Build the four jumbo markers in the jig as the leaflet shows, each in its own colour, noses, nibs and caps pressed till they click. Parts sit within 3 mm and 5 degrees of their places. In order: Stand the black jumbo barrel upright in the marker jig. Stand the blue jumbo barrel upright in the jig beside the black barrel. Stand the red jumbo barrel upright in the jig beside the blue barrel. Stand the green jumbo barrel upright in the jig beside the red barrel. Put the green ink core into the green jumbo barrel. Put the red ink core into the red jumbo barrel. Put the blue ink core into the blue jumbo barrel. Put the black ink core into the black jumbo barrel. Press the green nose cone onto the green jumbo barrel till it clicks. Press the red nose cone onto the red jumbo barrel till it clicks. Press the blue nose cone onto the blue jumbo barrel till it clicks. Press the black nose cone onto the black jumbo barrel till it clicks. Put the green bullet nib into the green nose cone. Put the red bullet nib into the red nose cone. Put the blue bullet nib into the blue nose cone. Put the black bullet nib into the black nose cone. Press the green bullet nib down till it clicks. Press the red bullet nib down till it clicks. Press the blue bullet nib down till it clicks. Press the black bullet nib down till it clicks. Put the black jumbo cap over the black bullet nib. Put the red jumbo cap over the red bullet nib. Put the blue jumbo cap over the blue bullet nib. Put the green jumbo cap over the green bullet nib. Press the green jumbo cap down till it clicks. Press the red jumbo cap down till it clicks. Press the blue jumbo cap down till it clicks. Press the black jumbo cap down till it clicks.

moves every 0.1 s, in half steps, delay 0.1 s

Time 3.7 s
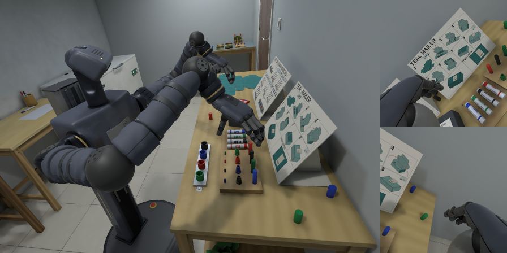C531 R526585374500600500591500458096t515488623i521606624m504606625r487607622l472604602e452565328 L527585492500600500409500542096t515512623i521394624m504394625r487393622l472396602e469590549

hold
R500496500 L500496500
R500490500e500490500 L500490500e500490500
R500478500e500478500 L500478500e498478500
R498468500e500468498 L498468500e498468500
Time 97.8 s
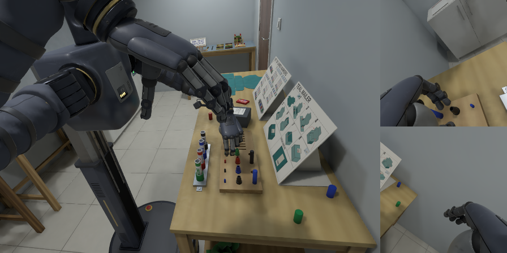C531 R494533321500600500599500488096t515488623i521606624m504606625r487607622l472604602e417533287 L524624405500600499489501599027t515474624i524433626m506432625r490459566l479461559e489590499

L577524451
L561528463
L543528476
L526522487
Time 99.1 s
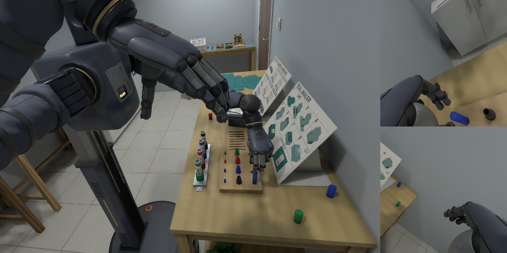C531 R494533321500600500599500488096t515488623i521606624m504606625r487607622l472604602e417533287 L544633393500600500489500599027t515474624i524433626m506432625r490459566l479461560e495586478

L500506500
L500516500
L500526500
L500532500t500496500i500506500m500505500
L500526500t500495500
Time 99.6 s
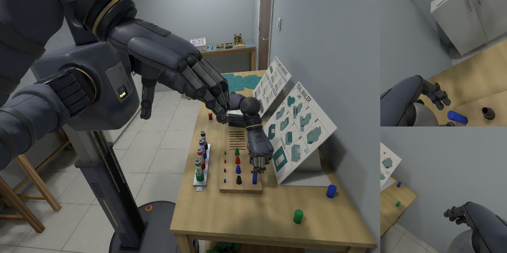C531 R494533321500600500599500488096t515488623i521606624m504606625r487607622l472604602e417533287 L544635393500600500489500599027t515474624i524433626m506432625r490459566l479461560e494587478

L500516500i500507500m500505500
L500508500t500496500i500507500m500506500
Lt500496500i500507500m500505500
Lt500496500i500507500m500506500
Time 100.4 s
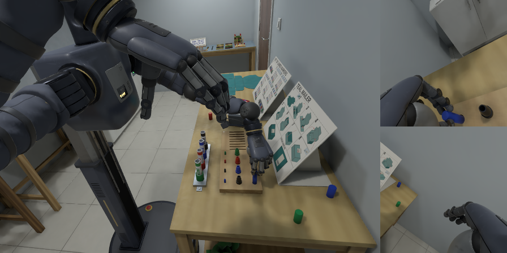C531 R494533321500600500599500488096t515488623i521606624m504606625r487607622l472604602e417533287 L544641393500600500489500599011t515470625i524446626m507442626r490459566l479461560e493588477

L500488500r500500497l501500497
L499476502t501491498i499505498m499505498r500500497
L498458504l501499498
L493440508i498506498r500500497l500500498e514482524
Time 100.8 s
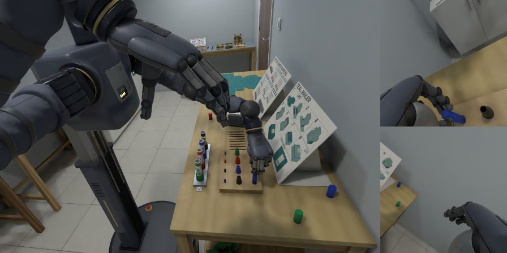C531 R494533321500600500599500488096t515488623i521606624m504606625r487607622l472604602e417533287 L544638393500600500489500599009t515467624i524444626m507441626r490460563l479461557e494587477

L479432523e511484547
L459434542498500499500t501490497r500500497l500500498
L446442557m500505498l500499498
L437452566t501488496i499506498r500499497l500499498
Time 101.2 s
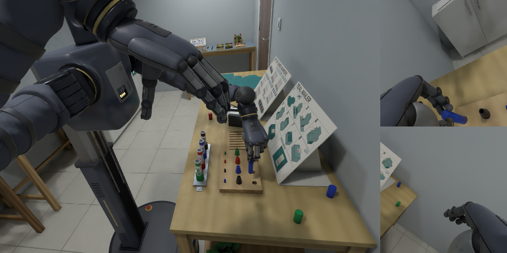C531 R494533320500600500599500488096t515488623i521606624m504606625r487607622l472604602e417533287 L541626396500600500489500599009t515467624i524445626m506442625r490460560l479460555e496585487

L433462568500500500500m500506497l500499498
L432468570l500499498
L431474572i498507498r499499499
L431478572500500500500
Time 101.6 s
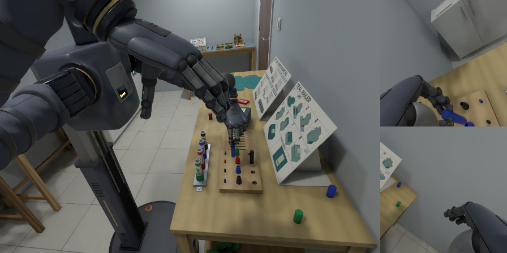C531 R494533321500600500599500488096t515488623i521606624m504606625r487607622l472604602e417533287 L527616410502600499489501599008t515467624i524445626m506442625r490459557l478459552e490586506

L430482574
L430486574m500506498r500499499
L432490570499500502500
L438494564
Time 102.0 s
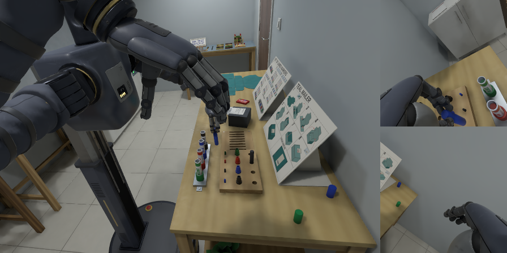C531 R494533321500600500599500488096t515488623i521606624m504606625r487607622l472604602e417533287 L509610428503600499489502599008t515467624i524445626m506442625r490458556l478458551e481584524

L449502552500502500500
L462506541
L475510525
L489510512
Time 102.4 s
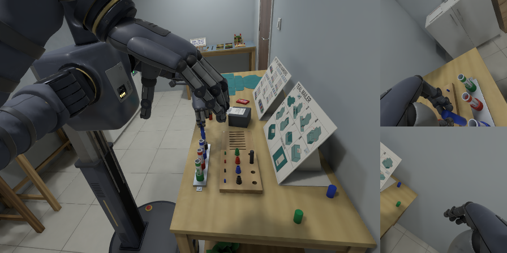C531 R494533321500600500599500488096t515488623i521606624m504606625r487607622l472604602e417533287 L498610439503600498489502599008t515467624i524445626m506442626r490458556l478458551e470581538

L497506505
hold
hold
hold
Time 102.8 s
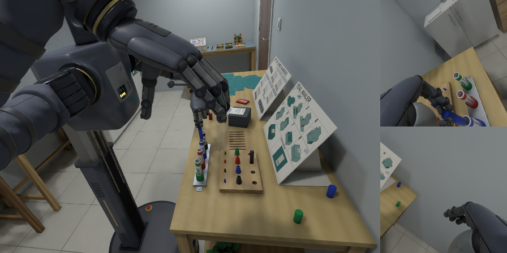C531 R494533321500600500599500488096t515488623i521606624m504606625r487607622l472604602e417533287 L496611442503600498489502599008t515467624i524445626m506442626r490458556l478458551e468580540

hold
L499502497501500503500
L498504495500500504500
L500502496500500504500
L501502498
L500506500
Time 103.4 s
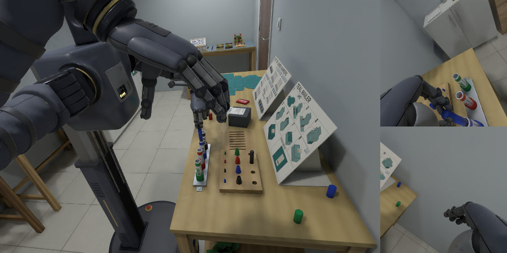C531 R494533321500600500599500488096t515488623i521606624m504606625r487607622l472604602e417533287 L496612441500600498489502599008t515467624i524445626m506442626r490458556l478458551e469581539

L499510502
L499514502
L500518500
L500526500
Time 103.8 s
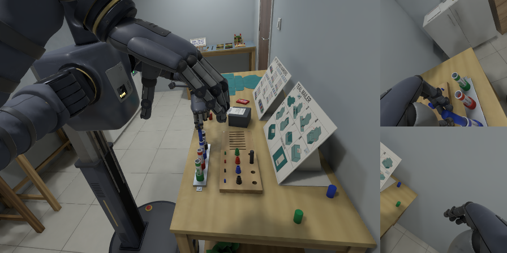C531 R494533321500600500599500488096t515488623i521606624m504606625r487607622l472604602e417533287 L496614441500600498489502599008t515467624i524445626m506442626r490458556l478458551e468581539

L500532500
L500540500
L500546500
L500544500
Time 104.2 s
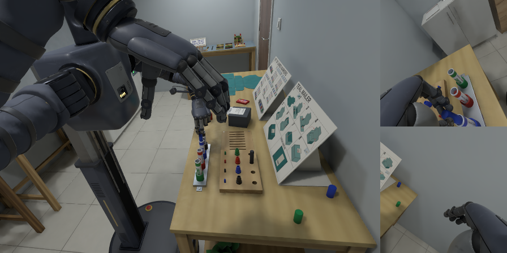C531 R494533321500600500599500488096t515488623i521606624m504606625r487607622l472604602e417533287 L496621441500600498489502599008t515467624i524445626m506442626r490458556l478458551e466583539

L500538500t500491498i499505498m500505498
L500528500t500497499i500502499m500502499
L498516499t500501500i500499500m500499500
L498506499t500502500i500497500m500498500
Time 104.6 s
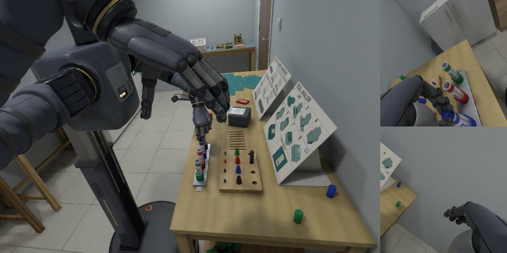C531 R494533321500600500599500488096t515488623i521606624m504606625r487607622l472604602e417533287 L496630441500600498489502599009t514468624i524445626m506442626r490458556l478458551e464586538

L500502500t500503500i500496500m500496500
Lt500504500i500495500m500495500
hold
Lt501500500m500496500
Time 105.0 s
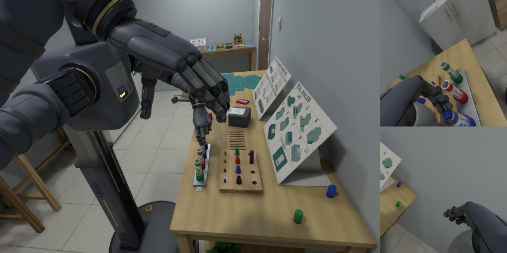C531 R494533321500600500599500488096t515488623i521606624m504606625r487607622l472604602e417533287 L496631441500600498489502599016t514471624i524441626m506439625r490458556l478458551e463586538

L500496500i499497500r500501501l500501501
L499484502i499496500m500499500r500503503l501502503
L505474498t500499500i500497500m500501500r500502506l501502505
L524468490
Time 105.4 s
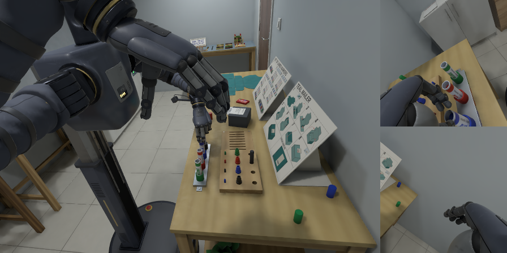C531 R494533321500600500599500488096t515488623i521606624m504606625r487607622l472604602e417533287 L496629441500600498489502599020t515471624i524437626m506435625r490459557l478459552e464586538

L546470482t500503500i500496500m500497500
L572480473r500500502l500500502
L592492466r500500502
L598500462r500500502l500500502
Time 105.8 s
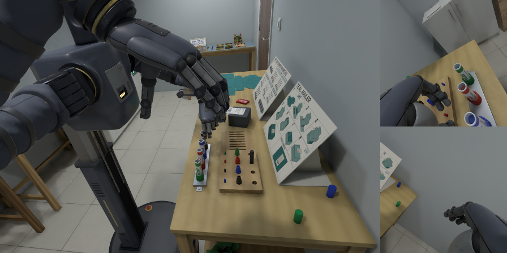C531 R494533321500600500599500488096t515488623i521606624m504606625r487607622l472604602e417533287 L506623437500600498489502599024t515473624i524433626m506433626r490460562l479461556e471586533

L598504462501498498500t500501500r500500502
L598510462r500500502l500500502
L595516463501500498500r500500502
L589520466
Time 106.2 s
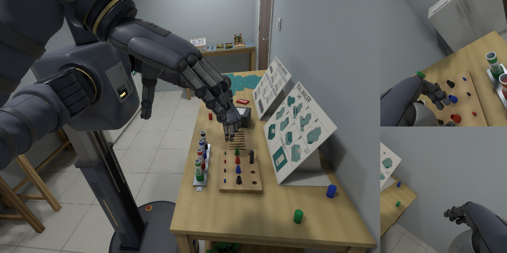C531 R494533321500600500599500488096t515488623i521606624m504606625r487607622l472604602e417533287 L525624430500600499489501599027t515474624i523432626m506432626r490460564l478461558e483587518

L580524471
L563528477501500498500l501500500
L543526484
L523522492
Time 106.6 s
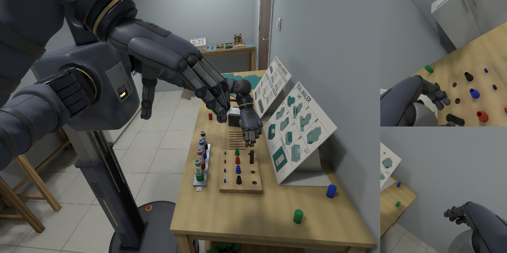C531 R494533321500600500599500488096t515488623i521606624m504606625r487607622l472604602e417533287 L545630423500600500489500599027t515474624i523432626m506432626r490460566l478461559e491586504

L509514496
L502506501
hold
L500500500
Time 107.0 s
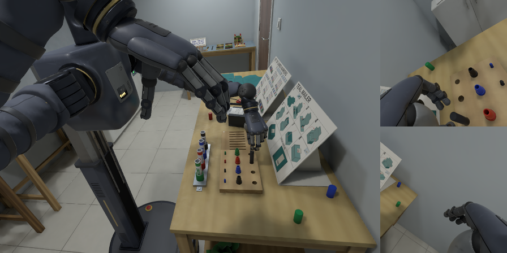C531 R494533321500600500599500488096t515488623i521606624m504606625r487607622l472604602e417533287 L549633421500600500489500599027t515474624i523432626m506432626r490460566l479461559e492586500

hold
L500500500
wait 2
L500506500
L500516500
L500526500
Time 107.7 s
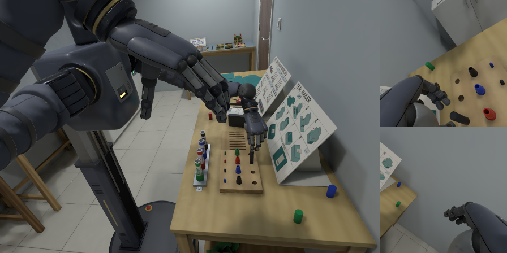C531 R494533321500600500599500488096t515488623i521606624m504606625r487607622l472604602e417533287 L549633421500600500489500599027t515474624i523432626m506432626r490460566l479461559e492586500

L500530500t500496500i500506500m500505500
L500526500t500495500i500507500m500506500
L500518500i500507500
Lt500496500i500507499m500506499
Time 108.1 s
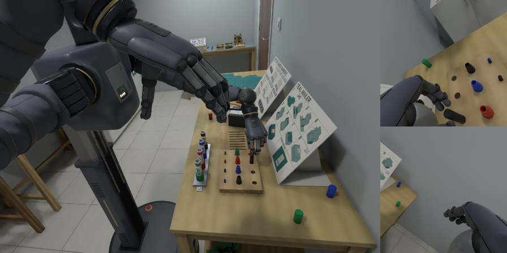C531 R494533321500600500599500488096t515488623i521606624m504606625r487607622l472604602e417533287 L549639421500600500489500599021t515472624i524436626m506436626r490460566l479461559e491588499

Lt500496500i500507499m500506499
Lt500496500i500507500m500505500
Lt500501500i500504500m500505500
Lt500496498i500501499m500501499
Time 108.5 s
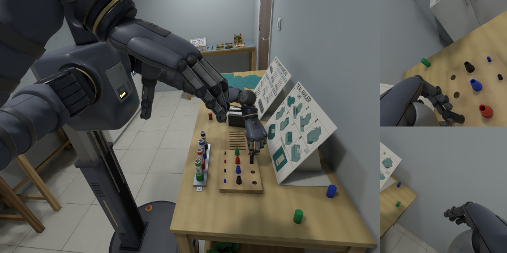C531 R494533321500600500599500488096t515488623i521606624m504606625r487607622l472604602e417533287 L549640421500600500489500599012t515469625i524443626m506441625r490460566l479461559e491588499

Lt501490497i499502498m500502498r500500498l500500498
L499498502t501485496i499503498m499502498r500500497
L499488502t501488497m499504498l501500497
L499474502i499506498m499505498r500500497
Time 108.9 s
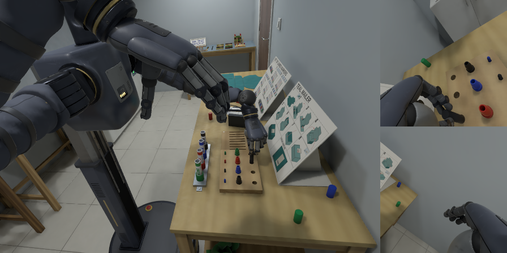C531 R494533321500600500599500488096t515488623i521606624m504606625r487607622l472604602e417533287 L549640421500600500489500599010t515467624i524443625m506441625r490460564l479461558e491588499

L496452503m500506498r500500497l501499498
L490436506l500500498
L470430522r500500497l500500498
L448430540e487482570
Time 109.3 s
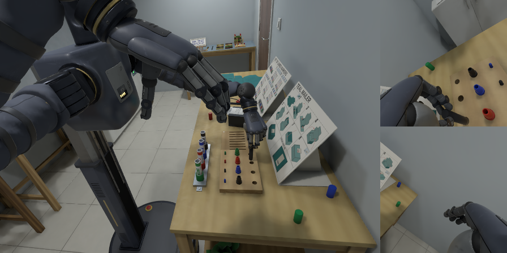C531 R494533321500600500599500488096t515488623i521606624m504606625r487607622l472604602e417533287 L548631422501600500489500599009t515466624i524443625m506442625r490460561l479460555e492586502

L433440552r500499497l500499498
L425450559
L418460563498500499500
L416468562r500499498l500499498
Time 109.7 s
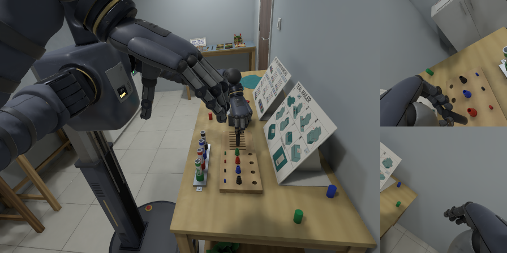C531 R494533321500600500599500488096t515488623i521606624m504606625r487607622l472604602e417533287 L534617433501600500489501599009t515466624i524443625m506442625r490459558l479460553e486583519

L415474563
L416480566499500502500
L420486563r499499499l500499499
L423492558500500500500
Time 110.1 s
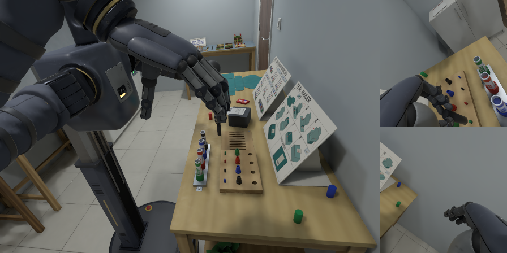C531 R494533321500600500599500488096t515488623i521606624m504606625r487607622l472604602e417533287 L518611445502600499489501599009t515466624i524443625m506442625r490459557l478459551e473578537

L435498549
L450504537
L470508522
L484512512
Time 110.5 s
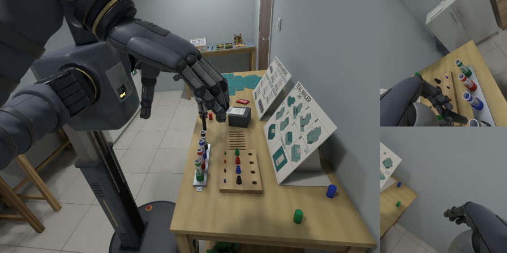C531 R494533321500600500599500488096t515488623i521606624m504606625r487607622l472604602e417533287 L501610457503600499488502599009t515466624i524443625m506442625r490458556l478458551e460570550

hold
L499502502
hold
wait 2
L500502500
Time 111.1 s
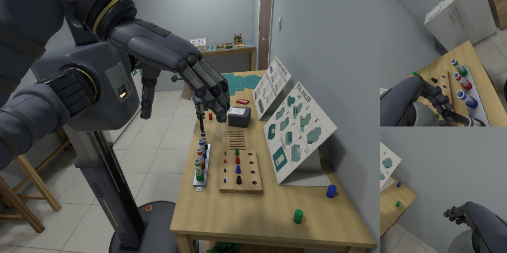C531 R494533321500600500599500488096t515488623i521606624m504606625r487607622l472604602e417533287 L499611459502600499489502599009t515466624i524443625m506442625r490458556l478458551e458568552

L501504498501500498500
L501506498
L500510500
L500514500
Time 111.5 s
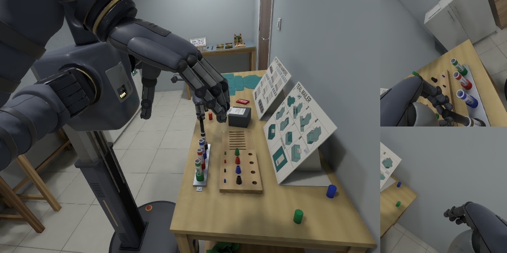C531 R494533321500600500599500488096t515488623i521606624m504606625r487607622l472604602e417533287 L499612459503600499489501599009t515466624i524443625m506442625r490458556l478458551e458569552

L500518500
L500524500
L500532500
L498542499
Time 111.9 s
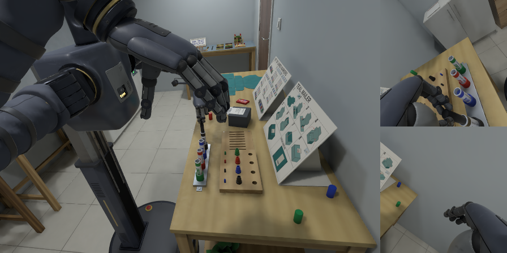C531 R494533321500600500599500488096t515488623i521606624m504606625r487607622l472604602e417533287 L499617459503600499489501599009t515466624i524443625m506442625r490458556l478458551e457570551

L498546499
L500546500
L500540500t500493498i499505498m500505497r500499500
L500528500t500498499i499502499m500502499
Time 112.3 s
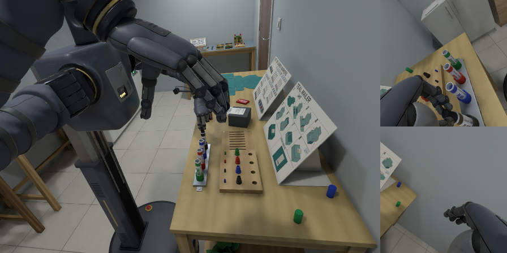C531 R494533321500600500599500488096t515488623i521606624m504606625r487607622l472604602e417533287 L499627459503600499489501599009t515466624i524443625m506442625r490458556l478458551e455574550

L500516500t500501500i500499500m500499500r500501500
Lt500502500i500497500m500497500r500501500
L500502500t500502500i500496500m500496500
Lt500503500
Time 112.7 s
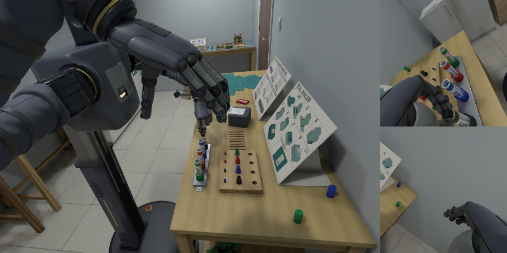C531 R494533321500600500599500488096t515488623i521606624m504606625r487607622l472604602e417533287 L499631458503600499489501599012t515468624i524442625m506440625r490458556l478458551e455575550

Lt500502500i500496500m500497500r500500501l500500501
Lt501500500i500496500r500501502l500502504
Lt500499500r500501506l501503504
Lr500501504l501501503
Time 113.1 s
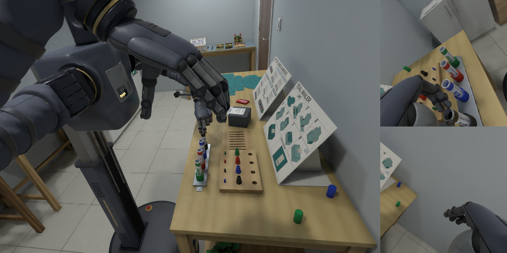C531 R494533321500600500599500488096t515488623i521606624m504606625r487607622l472604602e417533287 L499631458503600499489501599019t515470624i524437625m506437625r490459557l478459553e455575550

Ll501502503
Lr500500505l501502503
hold
L499494502t500501500r500500504l500500502
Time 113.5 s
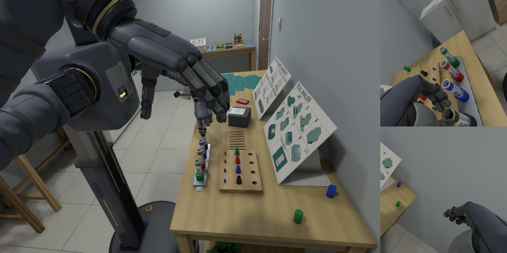C531 R494533321500600500599500488096t515488623i521606624m504606625r487607622l472604602e417533287 L499631458503600499489501599018t515470624i524436625m506436625r490460563l479462557e455575550

L499482502r500500502
L510472494500496500500l500499501
L529470484502492501500l500499501
L553480470502484501500t500505500i500495500m500494500
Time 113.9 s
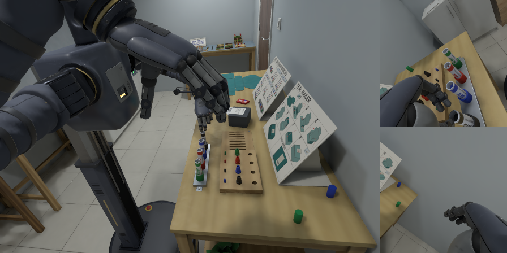C531 R494533321500600500599500488096t515488623i521606624m504606625r487607622l472604602e417533287 L500626458503600499487501599019t515471624i524436625m506436625r490460566l478461558e456574550

L576498457499472502500
L587514449499466502500
L589526448499464502500l501500501
L587534449499464502500
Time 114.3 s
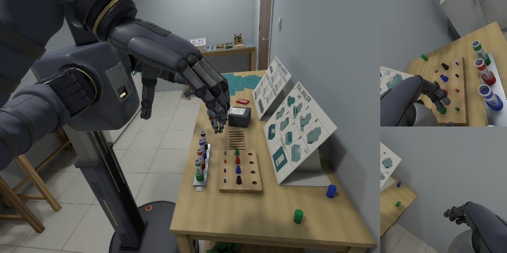C531 R494533321500600500599500488096t515488623i521606624m504606625r487607622l472604602e417533287 L517627448501600500466501594029t515475624i524431625m506431625r490460566l478461559e465583539

L579544454502466501500
L563548464500470500500
L544550474500478500500
L526542485501486498500
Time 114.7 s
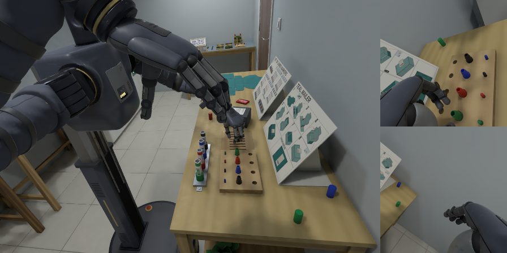C531 R494533321500600500599500488096t515488623i521606624m504606625r487607622l472604602e417533287 L533636439499600500444500583030t515475624i524431625m506430625r490460566l479461560e473592524

L513530493
L503518499500498500500
hold
hold
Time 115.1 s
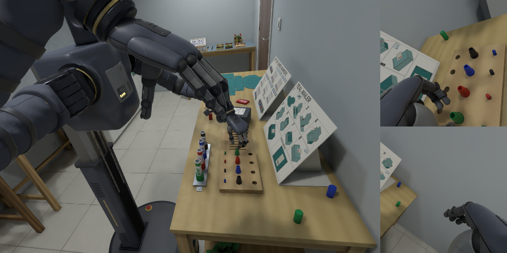C531 R494533321500600500599500488096t515488623i521606624m504606625r487607622l472604602e417533287 L536642438499600500441499581030t515475624i524431625m506430625r490460566l479461560e473595520

L500500500
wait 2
L500510500
L500522500
L500534500
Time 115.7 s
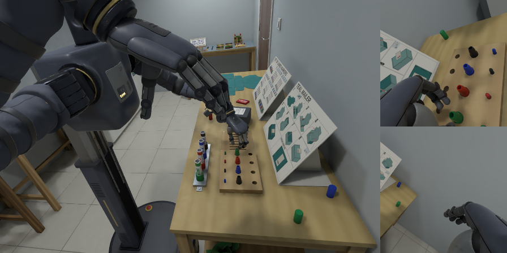C531 R494533321500600500599500488096t515488623i521606624m504606625r487607622l472604602e417533287 L536644438500600500441500581030t515475624i524431625m506430625r490460566l479461560e473596520

L500540500t500496500i500503500m500504500
L498534499t500495500i500504500
L499522502m500504500
L499510502t500496500i500504500m500504500
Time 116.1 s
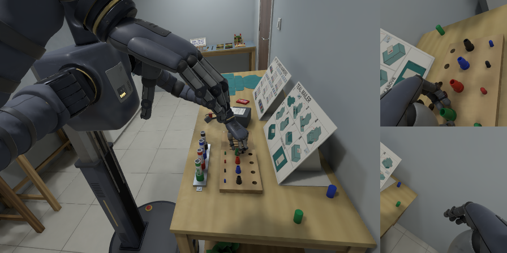C531 R494533321500600500599500488096t515488623i521606624m504606625r487607622l472604602e417533287 L536651438499600500441499581023t515472624i524434625m506434625r490460566l479461560e471598518

Lt500497500i500504500m500504500
Lt500497500i500504500m500504500
Lt500497500i500504500m500505500
Lt500497500i500504500m500499500
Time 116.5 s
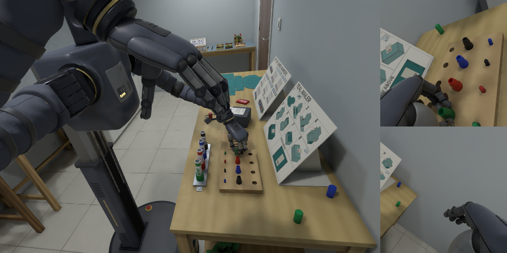C531 R494533321500600500599500488096t515488623i521606624m504606625r487607622l472604602e417533287 L536652438500600500441500581015t515468624i524438625m506437625r490460566l479461560e471598518

Lt500496500i500504500m500499500
Lt500500499i499500500m500501500
Lt501493498i499503499m500506499r500500499l500500499
Lt502487495i498507497m500509497r500500497l500500497
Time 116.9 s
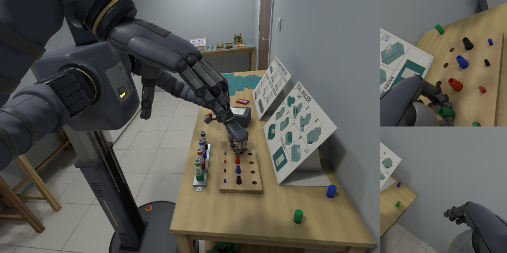C531 R494533321500600500599500488096t515488623i521606624m504606625r487607622l472604602e417533287 L536652438500600500441500581013t515467624i524440626m506437626r490460566l479461560e471598518

Lt502486495
Lt501488496r500500497
Lm499509496r500500497l501499497
hold
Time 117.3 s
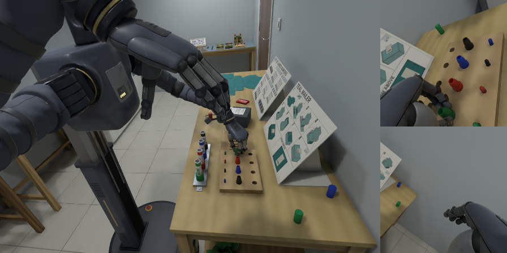C531 R494533321500600500599500488096t515488623i521606624m504606625r487607622l472604602e417533287 L536652438500600500441500581011t515465623i524441625m507438626r490460563l479461557e471598518

Lt502487496i499508498m499510496r500500497
L499490502t502484495i499508497m500511495r500500497l500500498
L499478502t502482494i498509497m500512494l500500498
L498458499498500499500t502483494r500499497l500500498
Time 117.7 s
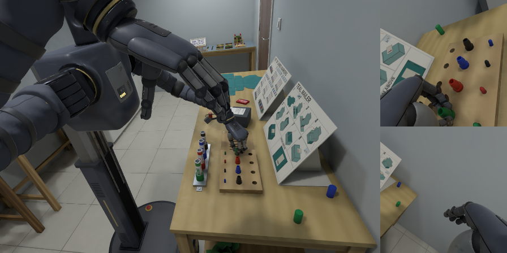C531 R494533321500600500599500488096t515488623i521606624m504606625r487607622l472604602e417533287 L536651438500600500441500581010t515464623i524442625m506438626r490460560l479460554e471598518

L491440495499502497500t501489496i498505498m500509495l500499498
L471432482499506497500m500509496
L452432467499510497500r499499499
L441440459499512497500l500499499
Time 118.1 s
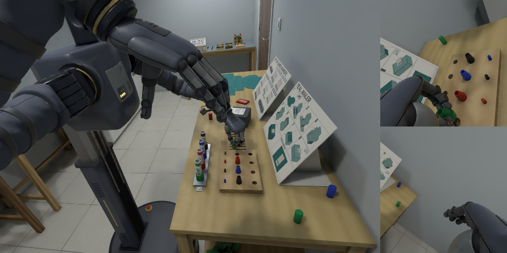C531 R494533321500600500599500488096t515488623i521606624m504606625r487607622l472604602e417533287 L531638435502600499443502582010t515465623i523441625m507438626r490459557l479459552e472596520

L430450453497512496500t502486496i499507498m499510496r500499499
L424458452498514495500t502488496i499506498m499509496r500499499
L420466450500514496500r500498499
L419474447497512496500t502487496i499507498m500510496
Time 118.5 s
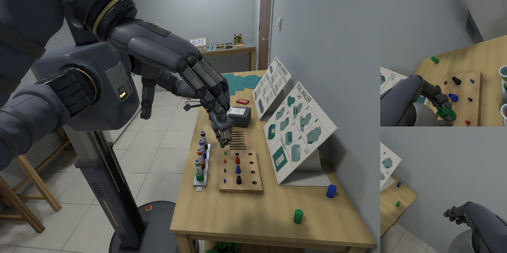C531 R494533321500600500599500488096t515488623i521606624m504606625r487607622l472604602e417533287 L516627425506600498452504588010t515465624i523441625m506438626r490458556l478458551e472597519

L420480445497512496500t501489496i499506498m500509496
L425484450499514497500
L434490455499512497500
L445498463499508497500
